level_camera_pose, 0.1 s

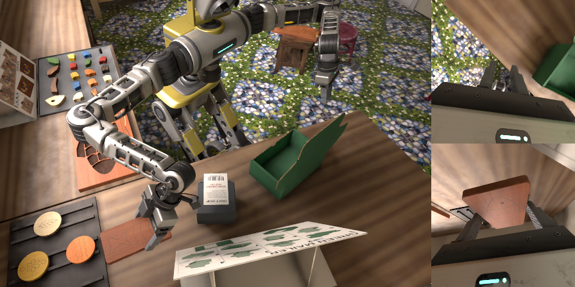R -184 733 317, -49 84 -24, 43 -1 -90, 89. L 415 715 824, 21 97 -15, -56 0 -83, 30. Base. Camera 867, 0 77 64, 100 0 0
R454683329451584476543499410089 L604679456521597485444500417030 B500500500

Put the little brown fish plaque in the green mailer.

R468683338452584475544499410080
